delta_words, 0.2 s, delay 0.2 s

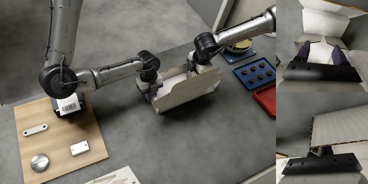R 72 840 495, 13 95 -28, 91 0 41, 14. L 258 791 576, 0 100 0, 43 0 -90, 65. Base. Camera 866, 2 85 52, 100 -2 0

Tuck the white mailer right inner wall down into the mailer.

R left 1 down 7 away 1 tipnear 1 close 14 L down 5 away 1 tipaway 0 open 1 B500500500
